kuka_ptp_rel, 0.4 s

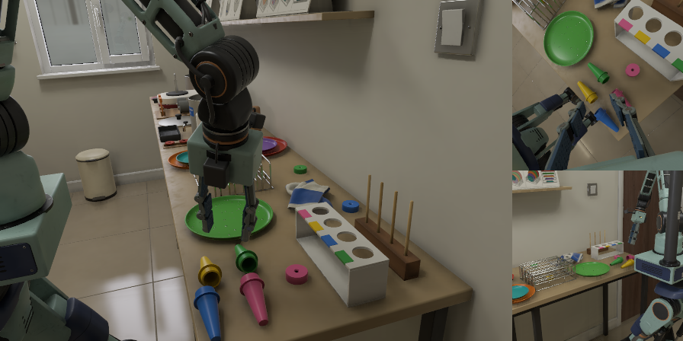R joints 34 21 4 119 20 51 -101, 388 -119 150, 1 32 -95, 84 -51 -17, 56. Torso joints 360. Base. Camera 284 -669 466, 26 89 -37, 95 -30 -5

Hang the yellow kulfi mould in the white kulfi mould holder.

PTP_REL {A1 7.77, A2 6.06, A3 4.03, A4 1.02, A5 2.68, A6 -1.99, A7 -23.07}
